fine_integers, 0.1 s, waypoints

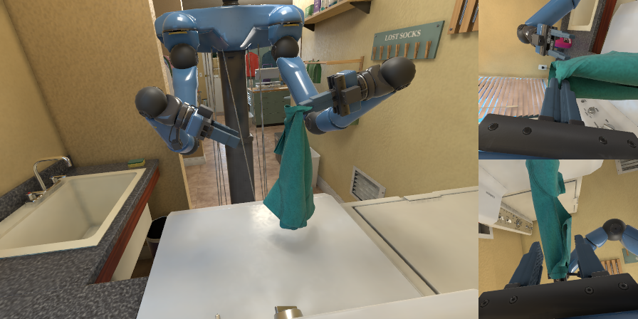R 544 -69 1290, 3 87 -50, -100 4 0, 49. L 586 113 1363, -5 -96 -27, 1 27 -96, 4. Base. Camera 1113 -103 1478, -91 7 -40, 11 99 -7
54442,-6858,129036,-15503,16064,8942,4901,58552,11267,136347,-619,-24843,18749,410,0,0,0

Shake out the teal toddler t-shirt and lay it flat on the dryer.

54248,-6209,128775,-15424,16175,8892,4901,58538,11269,136364,-644,-24846,18766,0,-21,50,0
